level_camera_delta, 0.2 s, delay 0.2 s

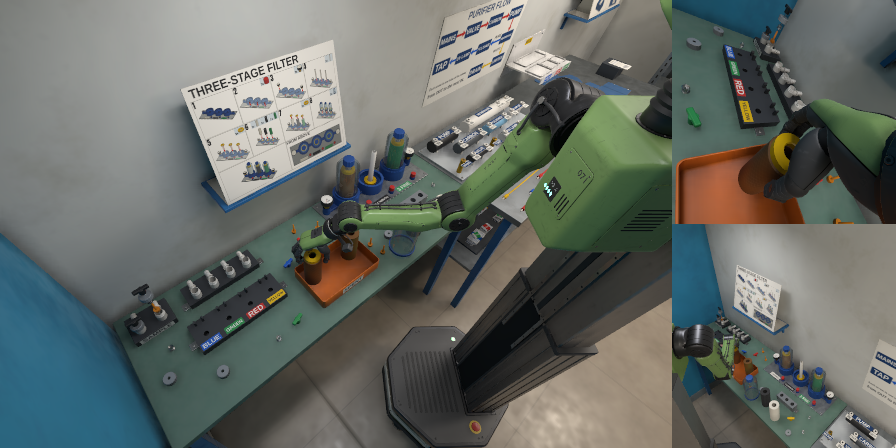R -42 898 604, 0 100 0, -100 0 4, 64, tips 15 7 125, 24 85 126, 6 86 126, -11 42 58. Base. Camera 1010, 3 77 64, 100 -3 0

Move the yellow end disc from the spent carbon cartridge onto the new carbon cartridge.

R500496500500500500502t499499500i500502500m500501500r501499507 B500500500
